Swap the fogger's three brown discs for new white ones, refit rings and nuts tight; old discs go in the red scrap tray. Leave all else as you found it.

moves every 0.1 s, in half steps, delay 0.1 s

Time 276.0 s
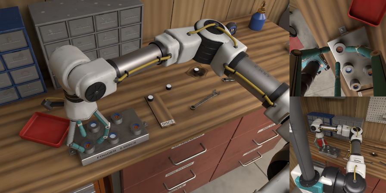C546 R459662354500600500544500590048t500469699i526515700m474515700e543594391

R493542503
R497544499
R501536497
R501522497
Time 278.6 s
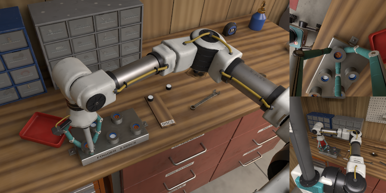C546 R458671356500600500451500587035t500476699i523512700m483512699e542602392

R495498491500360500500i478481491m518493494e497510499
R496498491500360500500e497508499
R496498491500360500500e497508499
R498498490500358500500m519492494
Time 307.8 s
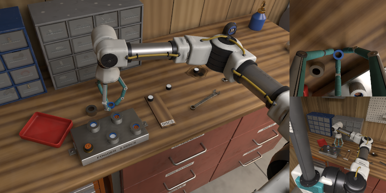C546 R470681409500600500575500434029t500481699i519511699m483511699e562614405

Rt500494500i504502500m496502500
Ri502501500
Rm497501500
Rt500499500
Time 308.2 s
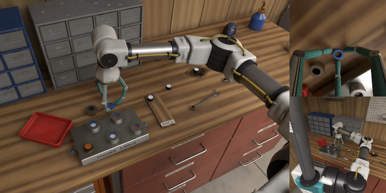C546 R470681409500600500575500434038t500475699i523513699m478513699e562614405

Rt500499500
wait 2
R499478496
R497454493t500502500i498499500m502499500
R495424481i497499499m503498499
R492406462t500507499i492496498m509495498
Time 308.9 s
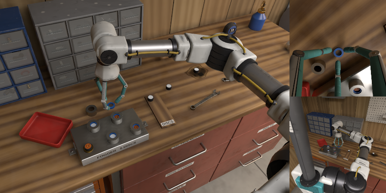C546 R470676409500600500575500434037t500475699i521512699m479513699e562612405

R488412440t500501500i500500501m500499500
R482430421t500504499i496498499m504498499
R477460402t500498500i502501501m497502501e467476481
R473482386t500498501i502501501e464486478
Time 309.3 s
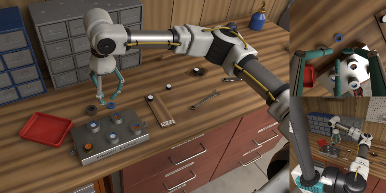C546 R467662399500600500575501434027t500480698i517510698m483510698e559605404

R471494376e456494474
R473498373e455498472
R473500373e449500468
R471500376e448502464
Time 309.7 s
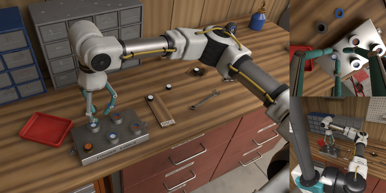C546 R463661378500600501575500434033t500477700i520511700m481511699e552603399

R474508382e450504464
R476520398e457508467
R485534429
R490542459
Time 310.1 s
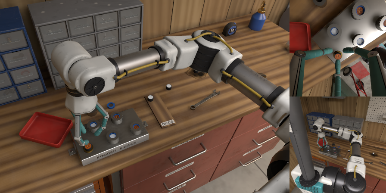C546 R458663359500600501575500434033t500477700i520511700m481511699e543603393

R497538482
R500528494
R499514498
R499506498
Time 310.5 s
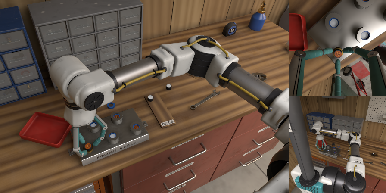C546 R458670355500600500575500434033t500477700i520511700m481511699e541607392

hold
Rt500503500i497499500m501499501
Rt500505500i496497500m503498501
Rt500505500i496497500m504497500
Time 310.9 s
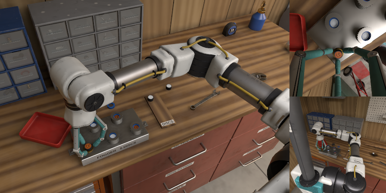C546 R457670355500600500575500434030t500479700i518511700m481511700e541607392

Rt500505500i496497500m505497500
Rt500505500i495498500m505497500
Rt500501500i499500500m501499500
Rt500505498i494497497m506496497
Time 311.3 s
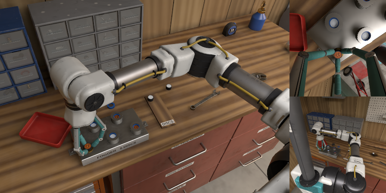C546 R457670355500600500575500434021t500484700i515508700m485509700e541607392

Rt500509496i489493495m512493495
hold
R501494497t500507498m510494496
R499488498i489494496m510493496
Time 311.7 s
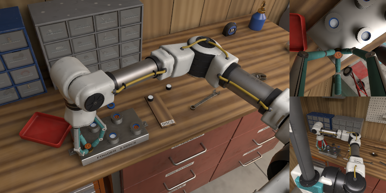C546 R457670355500600500575500434020t500485699i515508699m486509699e541607392

R499480498
R499476496
R500480496
hold
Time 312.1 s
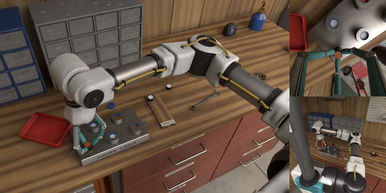C546 R458667355500600500575500434020t500484699i514508699m486508699e541606392

hold
hold
R487482505500502504500
R472470515497504510500
R442466533498504516500
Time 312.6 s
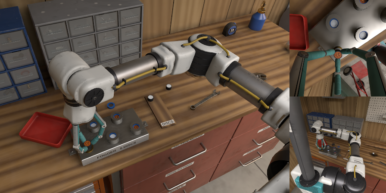C546 R457666355499600500575501434020t500484699i514508699m486508699e541605392

R415474548497504520500
R395486560498504522500
R387494563497506525500e470506473
R386498565497506527500
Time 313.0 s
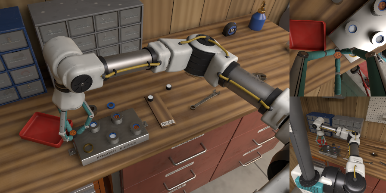C546 R444661363489599498573507432020t500484699i514508699m486508699e539605389

R387498567497506527500
R390502564497506527500
R396508559499506524500
R419518546500506522500
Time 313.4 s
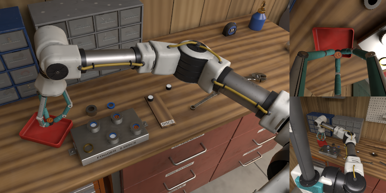C546 R423661375474597496569515429020t500484699i514508699m486508699e532606383

R445524530499504520500
R472518515
R488508507
hold
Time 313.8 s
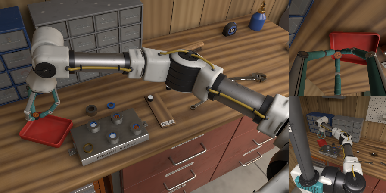C546 R410665381464593495565521427020t500484699i514508699m486508699e528610378

hold
hold
hold
hold
R503498497
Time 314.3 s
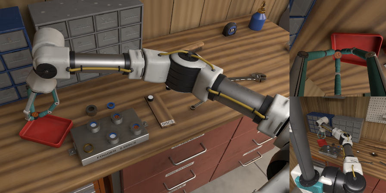C546 R410665382463593496565522427020t500484699i514508699m486508699e528610378

hold
hold
hold
R503518497
R502540495
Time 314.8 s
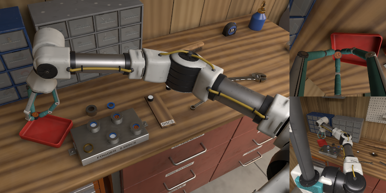C546 R410665382463593496565522427020t500484699i514508699m486508699e528610378

R503558497e501528502
R501556497
R501544497
R501528497t500506498i493495498m508496497
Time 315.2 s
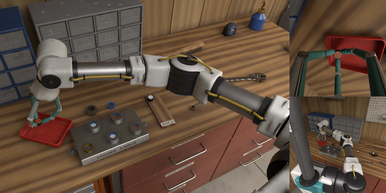C546 R410674382463593495565522427020t500484699i514508699m486508699e529614379

R499512498t500502499i497498499m503499499
Rt500499500i500501500m499500500
R501500497t500499500i501501500m499500500
Rt500498500i501501500m498500500
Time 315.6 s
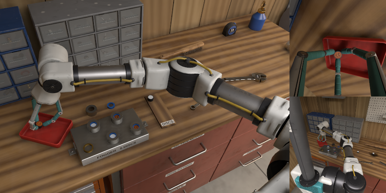C546 R410677382463593495565522427022t500483699i515509699m485509699e529616379

Rt500497500i502501500m498501500
Rt500496500i503502500m497502500
Rt500496500m497502500
Ri502501500
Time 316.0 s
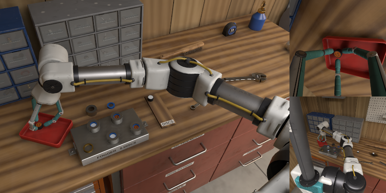C546 R410677382463593495565522427029t500479699i518510699m482511700e529616379

hold
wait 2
R501480497
R501460497
R509436501
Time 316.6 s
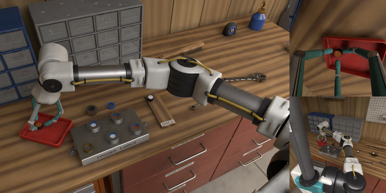C546 R410676382463593496565522427032t500477699i519511699m480511700e529616379

R521426505500498496500
R549428515502498493500
R575440522501498491500e550470552
R601462534503498490500e573482573
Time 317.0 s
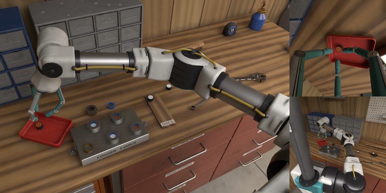C546 R415664383465594496566521428033t500477699i519511699m480511700e531610381

R616482541502498489500e585492576
R624494542501498487500e590498572
R625496542501496487500
R625496542501496487500
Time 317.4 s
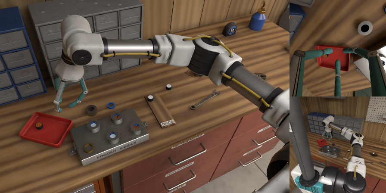C546 R435661391471596497568518429033t500477699i519511699m480511700e545608395

R624496542502496484500
R624498542502496484500
R623498541502496484500e586494540
R623498541502496484500e586492535
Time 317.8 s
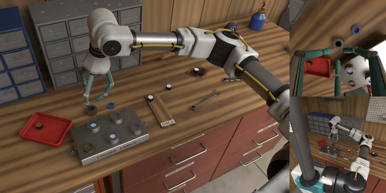C546 R458661399479598498571514431033t500477699i519511699m480511700e561608405

R623496541502498484500e582492530
R621498541502498484500e583496526
R621498541501498485500e586498523
R622498543501496485500e589498519
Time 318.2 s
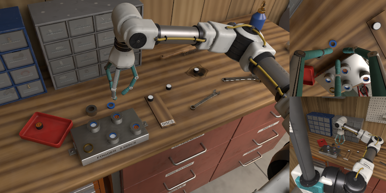C546 R480661407487599499573509432033t500477699i519511699m480511700e577607411

R623500541501496485500e587500516
R614514540501498487500e586506512
R601530534502498489500
R571542524500498489500
